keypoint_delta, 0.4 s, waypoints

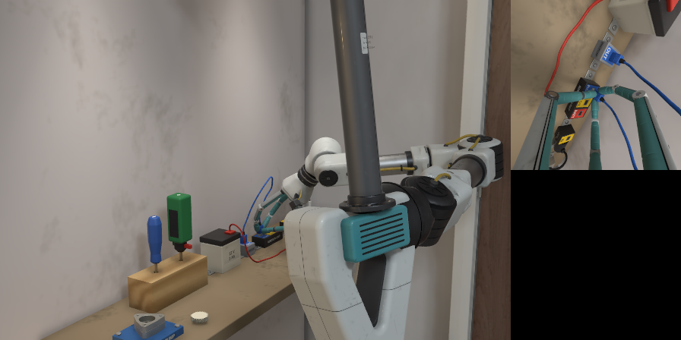R 11 541 1674, -57 76 32, -61 -65 46, 9, tips 0 -5 196, 12 5 198, -13 5 198. Base. Camera 590, 0 22 98, 100 2 0

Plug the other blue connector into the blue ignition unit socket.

R500500502495494503506506495t500503499i483493494m517493494 B500500500
